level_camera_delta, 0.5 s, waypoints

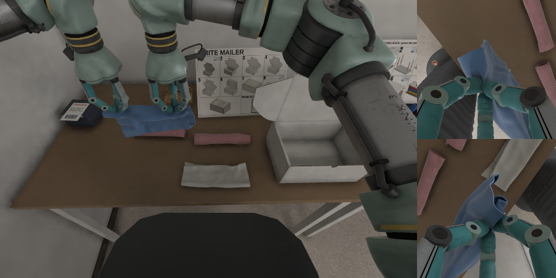R -90 315 378, 0 100 0, 0 0 -100, 5, tips 0 -5 145, 11 8 147, -10 8 147. L -240 315 377, 0 100 0, 0 0 100, 4, tips 0 5 145, 10 -8 147, -10 -8 147. Base. Head 0 50. Camera 624, 0 77 64, 100 0 0

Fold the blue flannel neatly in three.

R500500500500500500495t500505498i499497499m501498499 L500500500499500500496t500497498i500503500m501502499 B507359502
